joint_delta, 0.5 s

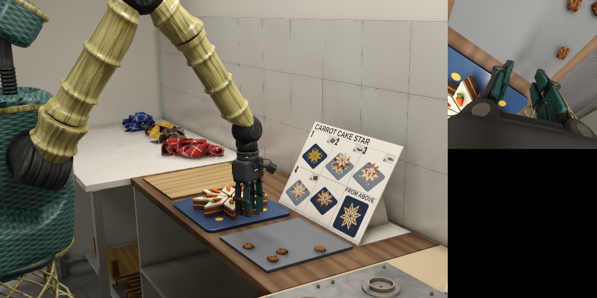R joints 156 20 -10 121 -25 -33 75, 595 -397 92, 1 1 -100, -95 -31 -1, 44. Torso joints 590. Base. Camera -272 -1744 677, 49 84 -25, 86 -51 -4

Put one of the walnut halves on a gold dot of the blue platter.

R522559405513440524445500 B500500500
